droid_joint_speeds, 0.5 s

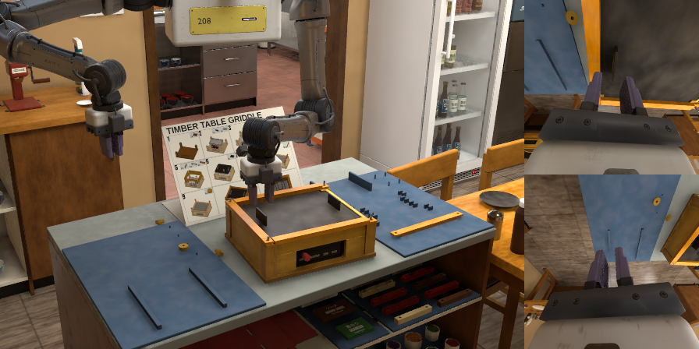R joints 56 75 -85 129 65 -75 34, 341 -339 331, 0 0 -100, -41 91 0, 15. L joints 10 4 -43 99 10 -103 48, 361 16 176, 0 -1 -100, -7 100 -1, 31. Torso joints 652. Base. Camera 1774 -363 846, -89 24 -38, 26 97 0

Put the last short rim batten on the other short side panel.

[0.00, 0.00, 0.00, 0.00, 0.00, 0.00, 0.00, 0.84, -0.06, 0.56, 0.13, 0.35, 0.39, 0.06, -0.63, 0.70, 0.000, 0.000, 0.000, 0.000]
